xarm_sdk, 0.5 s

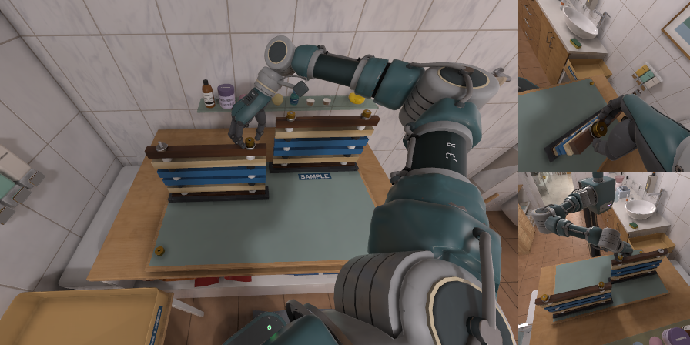R 506 -257 1148, 1 0 -100, 4 100 0, 35, tips 15 22 124, 23 72 126, 6 72 125, -10 40 66, -22 39 60. Base. Head -32 50. Camera 119 -47 1520, 55 -34 -76, -53 -85 0
arm.set_servo_cartesian([505.5, -257.2, 1147.7, -179.8, 0.6, 177.7])
arm.set_gripper_position(312)
arm.move_thumb(14.5, 21.9, 124.2)
arm.move_index(23.4, 72.0, 125.6)
arm.move_middle(5.7, 72.3, 125.1)
arm.move_ring(-9.9, 40.1, 65.8)
arm.move_little(-21.5, 39.2, 59.5)
base.move(0.0, 0.0, 0.0)
head.move(-32.0, 49.6)

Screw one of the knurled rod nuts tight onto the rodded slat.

arm.set_servo_cartesian([506.1, -255.7, 1146.7, -179.6, 0.3, 239.1])
arm.set_gripper_position(313)
arm.move_thumb(14.6, 22.2, 124.3)
arm.move_index(23.4, 71.9, 125.6)
arm.move_middle(5.8, 72.3, 125.2)
arm.move_ring(-9.9, 40.1, 65.7)
arm.move_little(-21.1, 39.1, 59.6)
